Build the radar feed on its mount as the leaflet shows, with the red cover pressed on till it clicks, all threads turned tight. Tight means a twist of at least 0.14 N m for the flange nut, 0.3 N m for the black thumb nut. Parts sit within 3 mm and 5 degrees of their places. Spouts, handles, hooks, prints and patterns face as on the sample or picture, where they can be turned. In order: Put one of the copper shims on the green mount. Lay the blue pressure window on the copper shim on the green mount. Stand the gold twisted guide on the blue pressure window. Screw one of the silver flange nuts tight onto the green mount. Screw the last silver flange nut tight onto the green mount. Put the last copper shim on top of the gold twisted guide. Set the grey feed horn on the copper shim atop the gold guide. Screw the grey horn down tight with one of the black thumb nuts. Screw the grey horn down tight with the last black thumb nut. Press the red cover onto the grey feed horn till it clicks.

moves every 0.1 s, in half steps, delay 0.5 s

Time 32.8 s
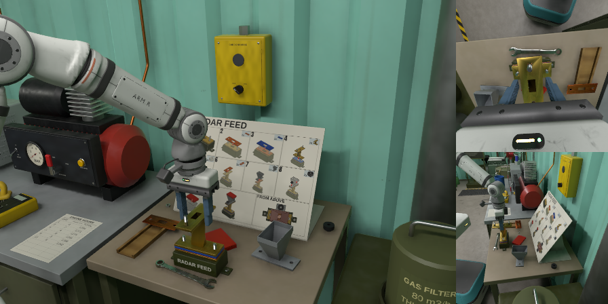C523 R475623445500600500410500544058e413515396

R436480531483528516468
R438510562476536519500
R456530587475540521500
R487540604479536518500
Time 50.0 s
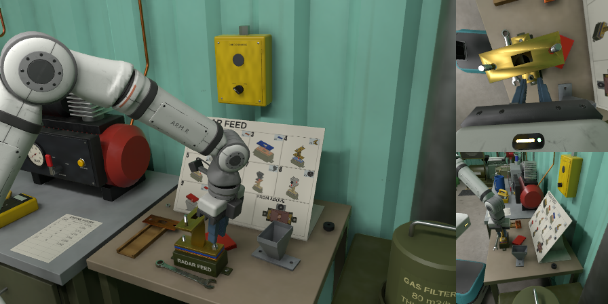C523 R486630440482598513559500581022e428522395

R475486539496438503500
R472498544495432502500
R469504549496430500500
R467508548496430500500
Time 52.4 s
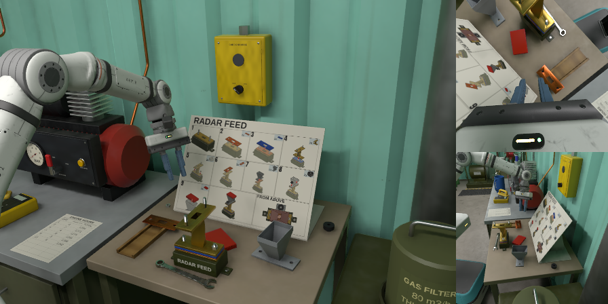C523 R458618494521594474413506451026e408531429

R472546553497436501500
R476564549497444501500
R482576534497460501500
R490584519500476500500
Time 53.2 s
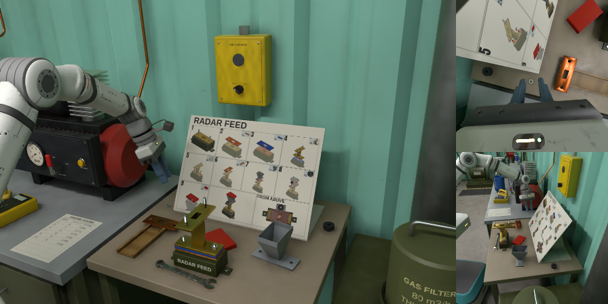C523 R446632517534594497491500400026e401536438

hold
hold
R502510496
R503520495
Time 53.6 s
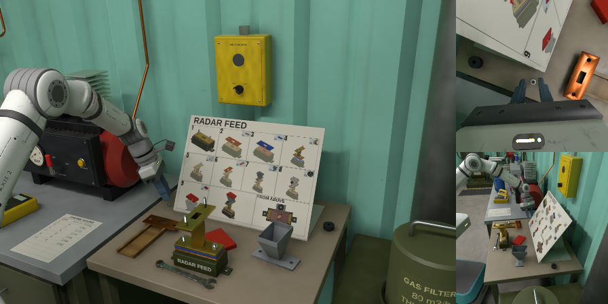C523 R445647518534594499498500400026e402542443

R502526496
R500522500500500500474
R500514500
hold
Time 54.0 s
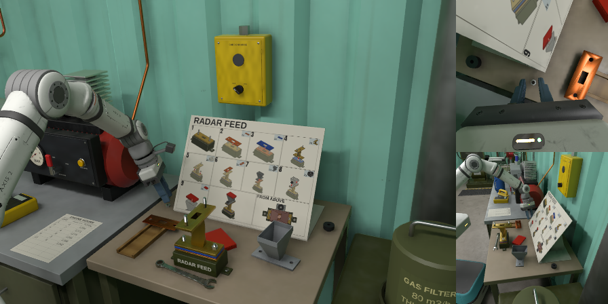C523 R446648518534594500498500400026e402543444

hold
R499496497
R500476491
R504454480
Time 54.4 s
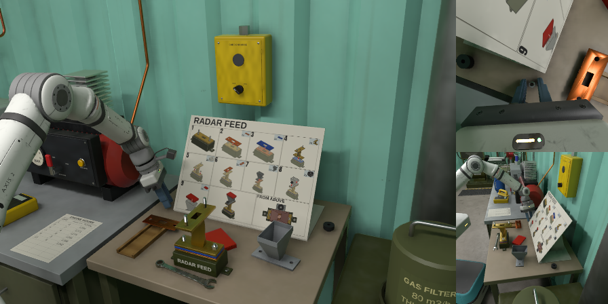C523 R446653518534594499498500400018e402545445

R511448445
R518458412
R521466389
R524472383
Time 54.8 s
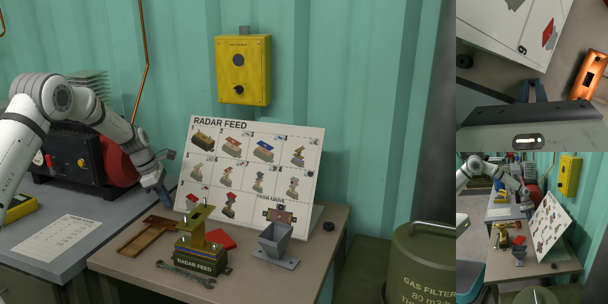C523 R446653517534594499498500400012e403545445

R524474383
R522476382
R522476382
R524474383
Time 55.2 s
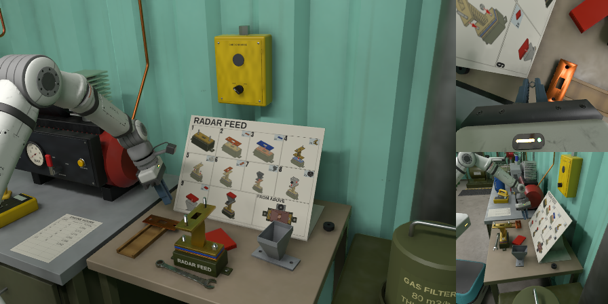C523 R449643504534594500498501400012e402534435

R524476383
R525478389
R529490416498502499500
R533500447
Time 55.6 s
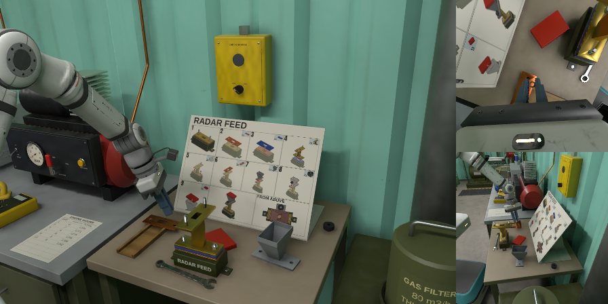C523 R453638479534594500498501400012e402522419

R522506476
hold
hold
hold
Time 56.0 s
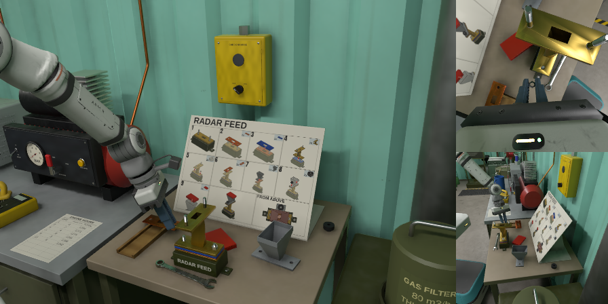C523 R459633455534594500498501400012e401513402

hold
hold
R516500500
R530502500
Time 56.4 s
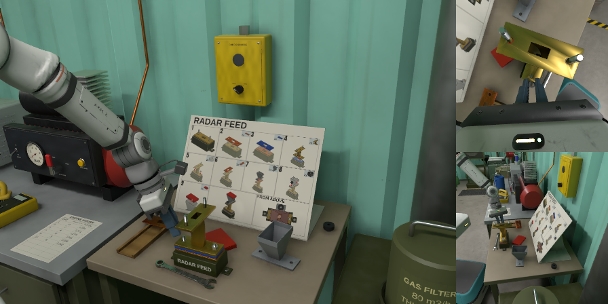C523 R462633450534594499497500400012e402512398

R524508502
R511512501
R503514499
R501516498500502500500
R500512500500514500500
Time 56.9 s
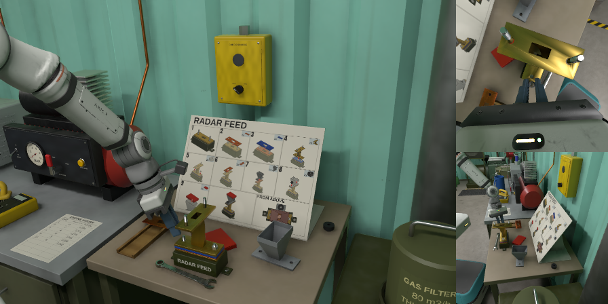C523 R463633450534594499497500400012e402513399

R501504498500528500500
R501502498500534500500
R501502498500536500500
R501502498500536500500
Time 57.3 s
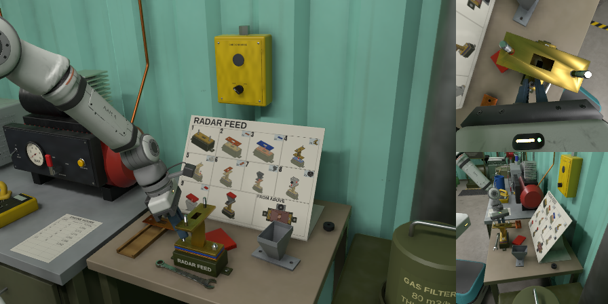C523 R467636450534594499497500400012e405514401

R501502498500536500500
R501502498500534500500
R501502498500532500500
R500502500500522500500
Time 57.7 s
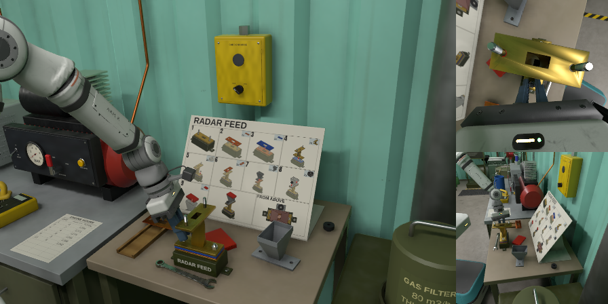C523 R467637450534594493481500402012e406515403

hold
hold
R500502500502500501510
R500502500502500501505
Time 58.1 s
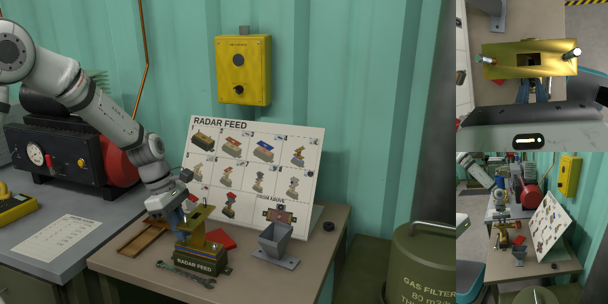C523 R467637449531594485456500410012e408517406

hold
hold
R500498500499498502500
R496500503504494509500
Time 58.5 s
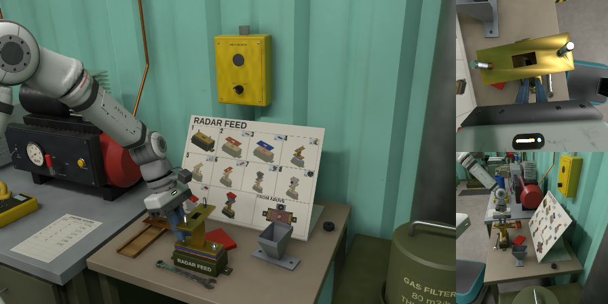C523 R466637449530594482448500415012e408517407

R491502504510490519500
R488500505513490523500
R490500506512490520500
R491500500508492511500
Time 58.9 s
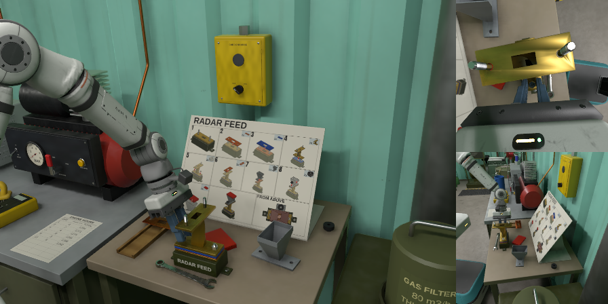C523 R467637449529594483448500415017e408517407

R495500493
R510500485
R527500483499502502500
R528500490
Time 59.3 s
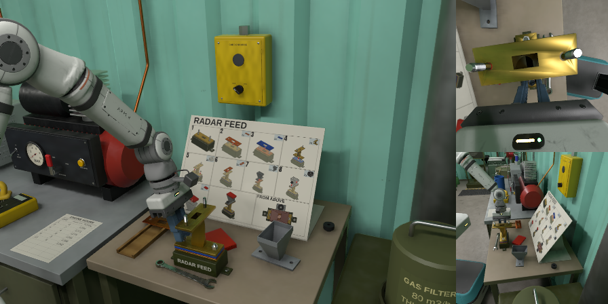C523 R465638450519598489453500412017e409517405

R515502506
R485500524
R462500525
R463498514
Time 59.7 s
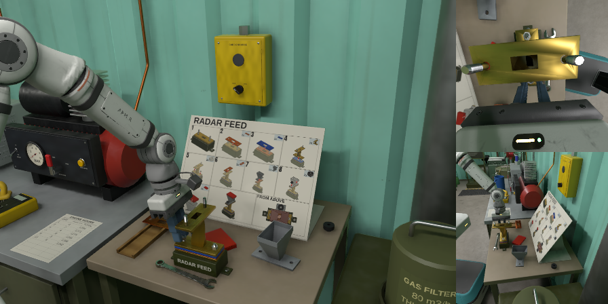C523 R465638450515599494456501410018e410516403

R482498495
R517500477
R540500476
R536500488
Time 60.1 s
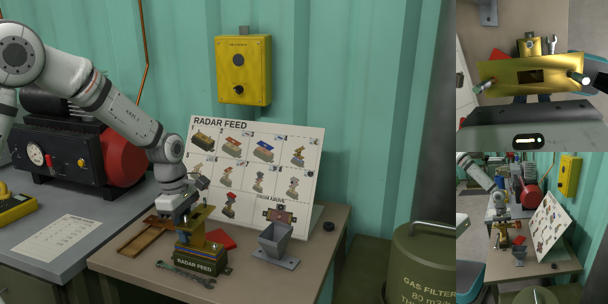C523 R467638450513599492455499411019e412517404

R515500506
R484500521
R463500523
R466500513
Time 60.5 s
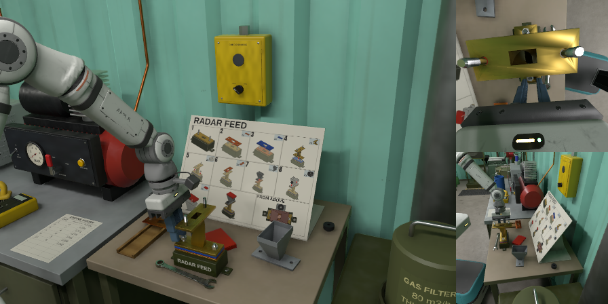C523 R464638450514599494455501410019e410516403

R482500495
R514500478
R538500475
R537500486
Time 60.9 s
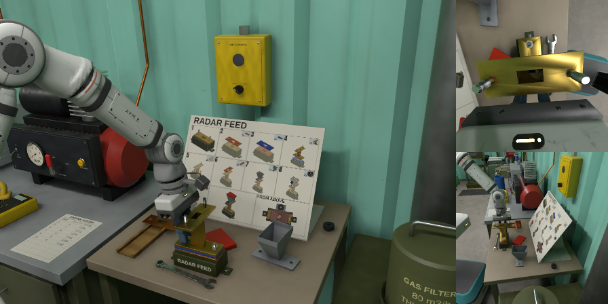C523 R467638450513599493455499411018e412517404

R516500504
R483500523
R462500525
R464500512
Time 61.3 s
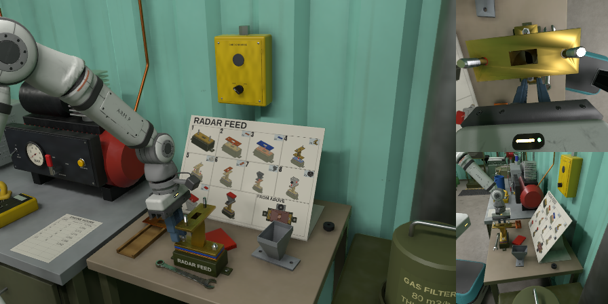C523 R464638450514599494455501410019e410516403

R484498496
R516500479
R538500475
R536502488
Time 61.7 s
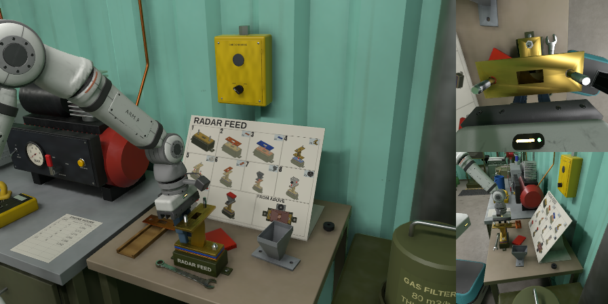C523 R467638450513599493455500411018e412517404

R517500507
R484500521
R462500525
R463500514
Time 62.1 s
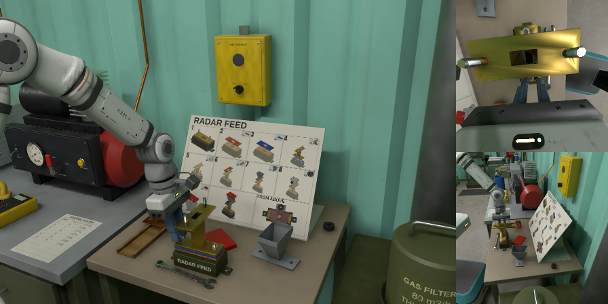C523 R464638450514599493455500410018e410517403

R484500496
R517498477
R538498475
R533502488
